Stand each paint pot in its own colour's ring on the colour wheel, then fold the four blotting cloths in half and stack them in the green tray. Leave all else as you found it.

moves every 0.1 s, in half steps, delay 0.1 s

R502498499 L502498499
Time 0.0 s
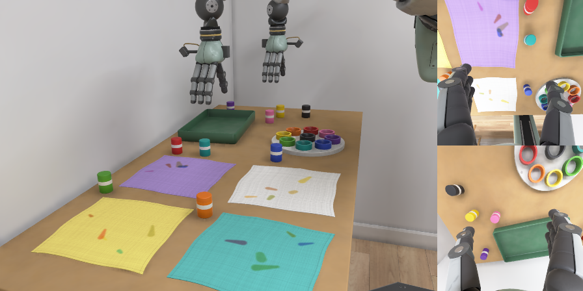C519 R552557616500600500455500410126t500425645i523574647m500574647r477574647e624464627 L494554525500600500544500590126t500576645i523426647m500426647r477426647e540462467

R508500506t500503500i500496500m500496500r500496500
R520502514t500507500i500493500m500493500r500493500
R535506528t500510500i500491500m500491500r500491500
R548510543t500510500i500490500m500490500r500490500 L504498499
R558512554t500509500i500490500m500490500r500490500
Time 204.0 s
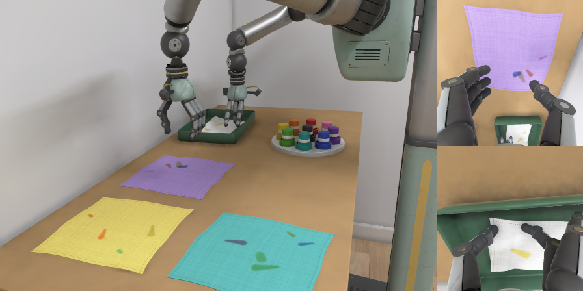C519 R516604630500600500470500404040t500470645i523601630m500527646r477603629e578499651 L470577512500600500409500541069t500544645i523457646m500458646r477457647e494475448

L503498501
Rm500501501
R502502499500500500500
hold
Rt500501500m500500501
Rt500505500m500496500
R501504497
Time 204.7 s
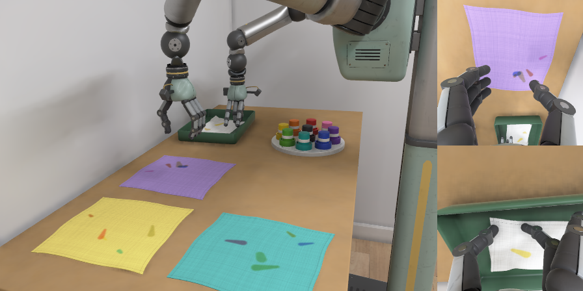C519 R516603630500600500470500405038t500471645i523601630m500527646r477603629e578499651 L471577512500600500409500541069t500544645i523457646m500458646r477457647e494475448

Rt500505500m500495500 L502498499
R503502497t500505500
Rt500505500m500496501
R503502497t500505500m500496501
R503504497t500505500m500496500
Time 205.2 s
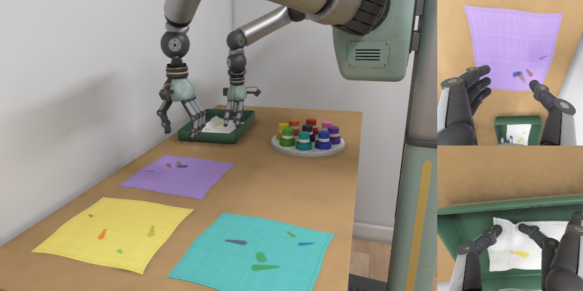C519 R515603629500600500470500405025t500478645i523601630m500521646r477603629e578499651 L471577512500600500409500541069t500544645i523457646m500458646r477457647e494475448

R503504497t500505500m500495500
Rt500505500
R503502497t500505500m500496500
Rt500505500m500496500
R503504495t500505500m500496501
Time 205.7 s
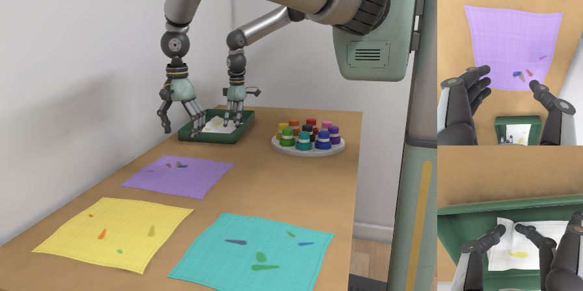C519 R515604628500600500470500405013t500484645i523601630m500515646r477603629e577499650 L470577512500600500409500541069t500544645i523457646m500458646r477457647e494475448

Rt500505500
R503502495t500505500m500496501
Rt500505500m500496500
Rt500505500m500495500
Rt500505500m500495500
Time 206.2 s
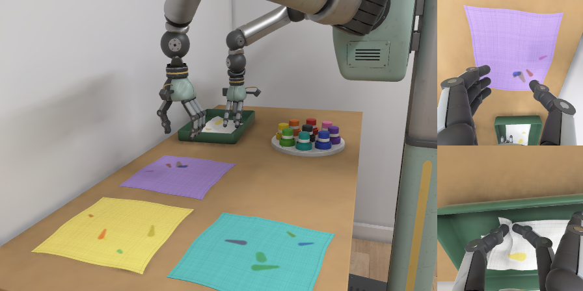C519 R515603627500600500470500405003t500490646i523601630m500511647r477603629e577499650 L471577512500600500409500541069t500544645i523457646m500458646r477457647e494475448

Rt500506500m500495500
Rt500503499m500498499
Rt500507497i500500499m500490496r500498501
Rt500512494i500497502m500483492r500495504
Rt500515493i500494505m500478490r500494505
Ri500494504r500494505
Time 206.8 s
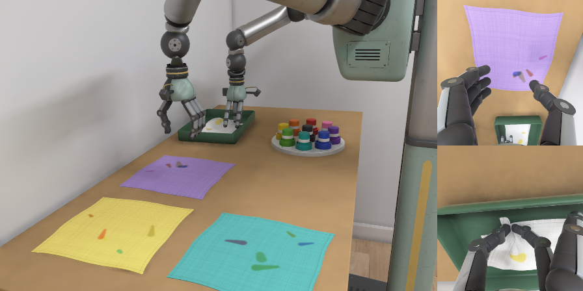C519 R515603627500600500470500405000t500493645i523595635m500509646r477599632e577499650 L470577512500600500409500541069t500544645i523457646m500458646r477457647e494475448

Ri500496503r500494505
Ri500497502r500493505
Rr500493504
Rr500493504
R502502499i500501499r500493504
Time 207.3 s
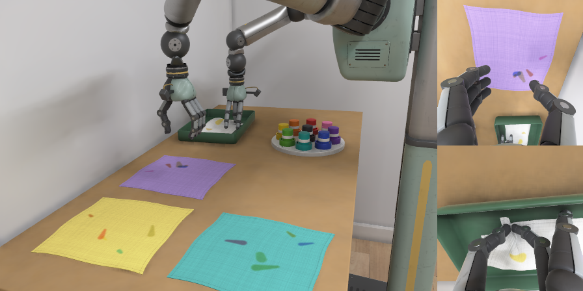C519 R515603627500600500470500405000t500493645i523587641m500508647r477588640e577499650 L471577512500600500409500541069t500544645i523457646m500458646r477457647e494475448

R502498499r500493504
R501494502r500493504
R497488503r500494503
R495482504r500495502
R495478504r500497501
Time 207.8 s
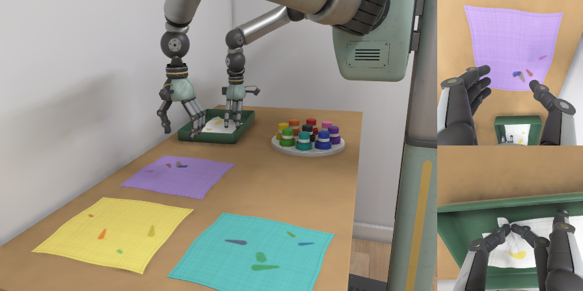C519 R514601628500600500470500405000t500493645i523584643m500508647r477579645e577498650 L470577512500600500409500541069t500544645i523457646m500458646r477457647e494475448

R494480506
R491482510
R489484510
R487488511
R485490511
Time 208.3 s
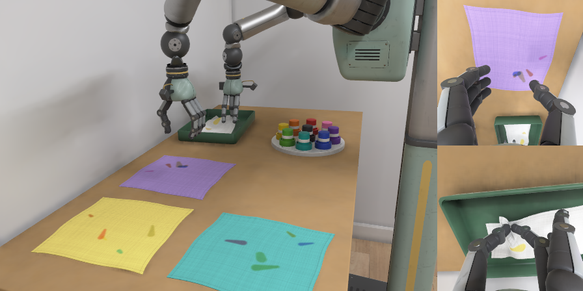C519 R511597631500600500470500405000t500493645i523584643m500508647r477577645e576496649 L470577512500600500409500541069t500544645i523457646m500458646r477457647e494475448

R485492511
R485494513
R485496513
R487496513
R489498510
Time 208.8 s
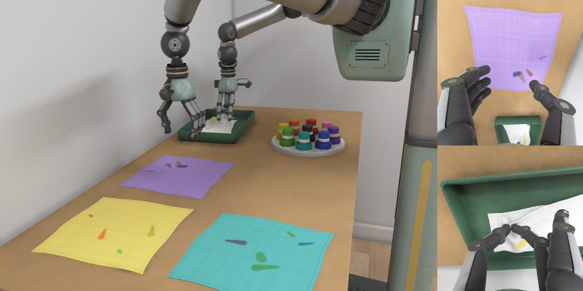C519 R506596634500600500470500405000t500493645i523584643m500508647r477577645e573496647 L470577512500600500409500541069t500544645i523457646m500458646r477457647e494475448

R491498510
R494498506
R497498503
hold
hold
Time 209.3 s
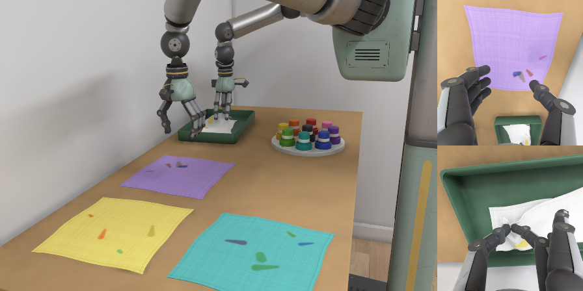C519 R504596636500600500470500405000t500493645i523584643m500508647r477577645e572496646 L470577512500600500409500541069t500544645i523457646m500458646r477457647e494475448

Ri500504498r500499501
Ri500503498r500499500
Ri500503498r500492503
Ri500492504r500492503
Ri500492504r500492503
Ri500492504r500492503
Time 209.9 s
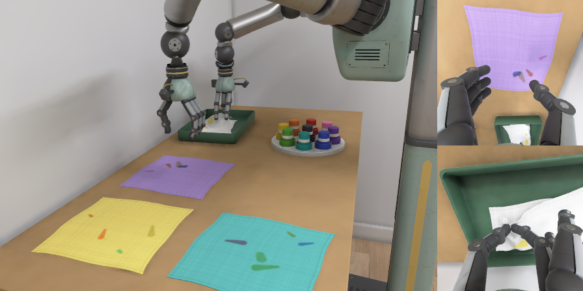C519 R504596636500600500470500405000t500493645i523583643m500508647r477571648e572496646 L470577512500600500409500541069t500544645i523457646m500458646r477457647e494475448

Ri500492504r500492502
Ri500492504r500491502
Ri500492503r500491502
Ri500492503r500491502
Ri500492503r500491501
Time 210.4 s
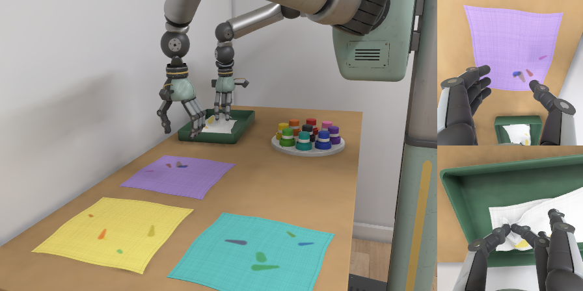C519 R504596636500600500470500405000t500493645i523571649m500508647r477558651e572496646 L470577512500600500409500541069t500544645i523457646m500458646r477457647e494475448

Ri500491503r500491501
Ri500491502r500491501
Ri500491502r500491501 Li500499500m500499500r500499500
Ri500491502r500491500 Lt500505501i500492501m500495501r500491501
Ri500491502r500491500 Lt500515503i500474500m500485502r500474499
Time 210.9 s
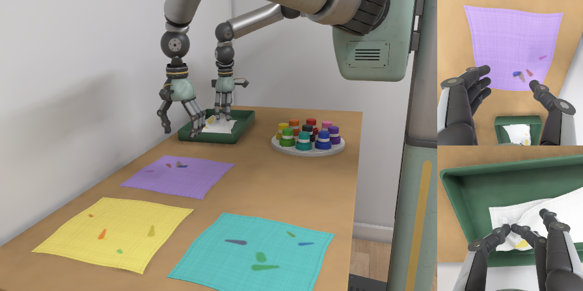C519 R504596636500600500470500405000t500493645i523558653m500508647r477545653e572496646 L470577512500600500409500541070t500544645i523457647m500457646r477457647e494475448

Ri500491501r500491500 Lt500524502i500453490m500476501r500453490
Ri500491501r500491500 Lt500526499i500453484m500475499r500453484
Ri500491501r500491499 Li500473488m500483498r500470486
Ri500491501r500491499 Li500488491r500486490
Ri500491500r500492499 Li500492494r500493494
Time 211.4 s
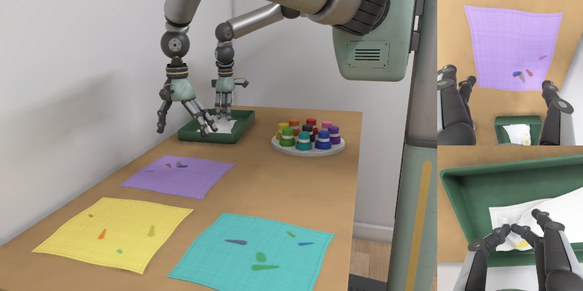C519 R504596636500600500470500405000t500493645i523545655m500508647r477531652e572496646 L471577512500600500409500541126t500573646i523404635m500428647r477403634e494475448

Ri500491500r500492499 Lr500496496
Ri500493500r500493499 Lt500499500m500501500
Ri500494500r500495499 L503498503501498502500t500495500m500505500
Rr500497499 L507500508501494502500t500492500m500508500
Rr500498499 L509500514500490500500t500490500m500510500
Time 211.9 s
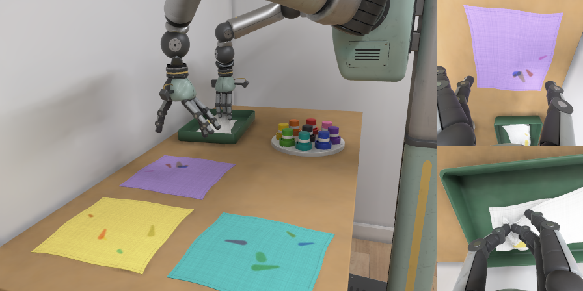C519 R504596636500600500470500405000t500492646i523533655m500508647r477521651e572496646 L471577513499600500408500540124t500571645i523397629m500430647r477398629e494475449

Ri500498499r500498499 L510500518500486500500t500490499m500510499
Rr500498499 L512500523500482500500t500492499m500510499
Ri500498499r500498499 L515502525500480500500t500494500m500510500
Ri500497499r500498499 L517504530500476500500t500494500m500510500
Ri500497499r500498499 L518502534500474500500t500494500m500511500
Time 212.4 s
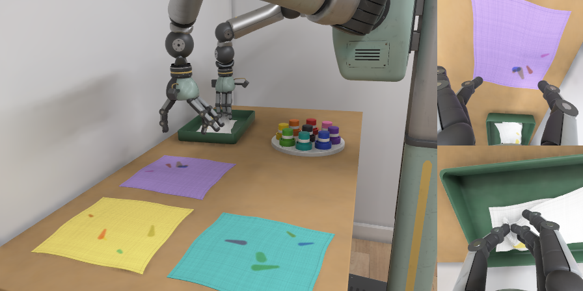C519 R504596636500600500470500405000t500492646i523530654m500508647r477518649e572496646 L473578518500600500403500525096t500559645i523397629m500446647r477398629e492476454

Ri500497499r500498499 L519502538500470500500t500492500m500512500
Ri500497499r500498499 L520504542502468499500t500492500m500512500
Ri500497499r500498499 L522504545503466501500t500491500m500512500
Ri500497499r500498499 L524504545501464502500t500491500m500511500e493506549
Ri500497499 L524504545500464500500t500491499m500511500e494504553
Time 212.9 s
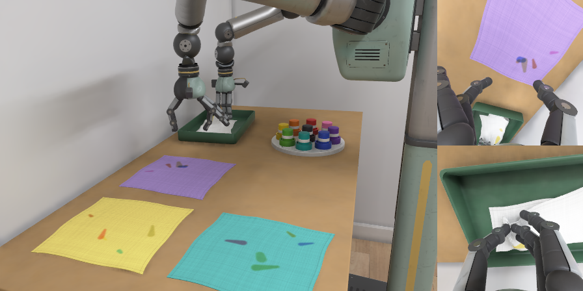C519 R504596636500600500470500405000t500493646i523525652m500508647r477516648e572496646 L478579530500600500400500495068t500549645i523397629m500464647r477398629e490478464

Ri500497499r500499499 L524504547500466500500t500491499m500506500
L522504545500466500500t500491500m500505500
Ri500498499 L522504545500464500500t500491500m500504500
Ri500498499 L524504545502464499500t500489500
Ri500498499 L523504543503466501500t500489500
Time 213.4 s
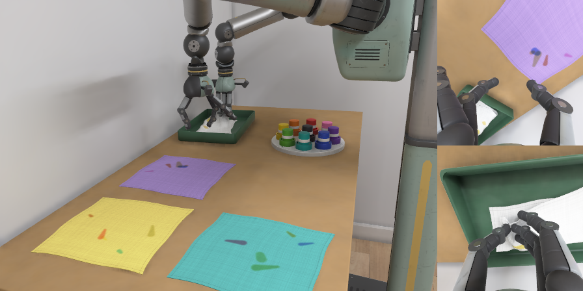C519 R504596636500600500470500405000t500493645i523521651m500508647r477515647e572496646 L484580542500600500407500463046t500537645i523397629m500473647r477398629e489481475

Ri500498499 L521504544501466502500t500497500i500501501m500507499r500500501
Ri500498499 L524504545500464500500i500501500m500501500
Ri500498499 L522504545500464500500t500498500i500500499e506500551
Ri500498499 L521504544500466500500t500496499i500499500m500502499e510492556
Ri500498499 L521504544500466500500t500492498i500501502m500509497r500503502e511494551
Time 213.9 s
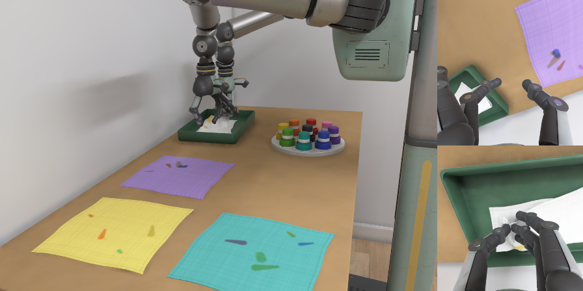C519 R504596636500600500470500405000t500493645i523519649m500508647r477515647e572496646 L489582555500600499424500435036t500530645i523398629m500476646r477398629e490482488

Ri500498499 L522504545502464499500t500498500i500499500m500498500r500500499
Ri500498499 L522506545501464502500t500499501r500499499
Ri500498499 L521506544501464502500m500494502
Ri500498499 L523508543500466500500e514508548
Ri500498499 L520510542502466499500e516502547
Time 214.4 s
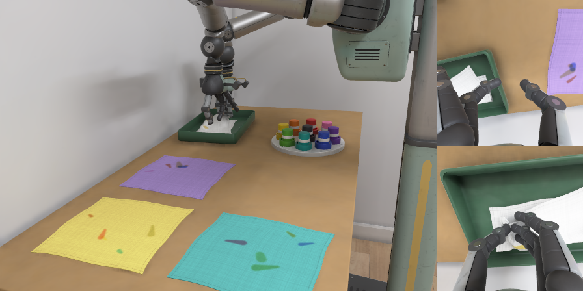C519 R504596636500600500470500405000t500493645i523516648m500508647r477515647e572496646 L495584567500600499450499413034t500527645i523397629m500475646r477397629e493484501

L518514542502470499500e515510545
L518518540500474500500e515522545
R501498497 L517522539500484500500e518524547
L513522540
L513522540
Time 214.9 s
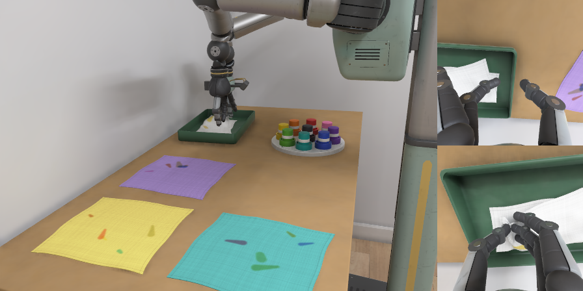C519 R504596636500600500470500405000t500493645i523515647m500508647r477515647e572496646 L500589579501600499470500404034t500527645i523397629m500475647r477398629e497488512

L515522537
L514518535
L513514533
L510510530
L508508525
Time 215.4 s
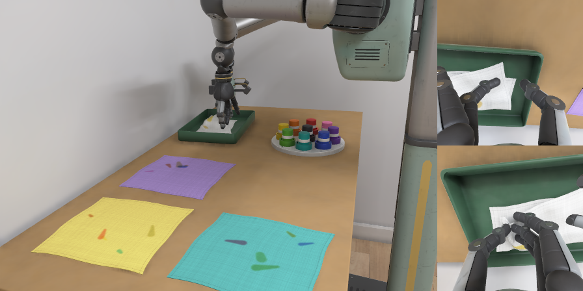C519 R504596636500600500470500405000t500493645i523515647m500508647r477515647e572496646 L503594590501600499470500405034t500527645i523397629m500475647r477398629e503493522

L509506520
L508504516
L506500513
L505500509
L503500503501500502500
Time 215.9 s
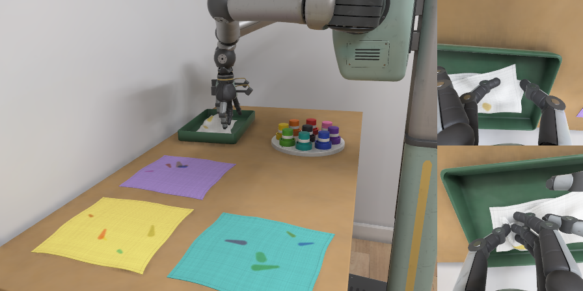C519 R504596636500600500470500405000t500493645i523515647m500508647r477515647e572496646 L505596595501600500470500405034t500527645i523397629m500475647r477398629e506495527

hold
hold
hold
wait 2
L501496496
hold
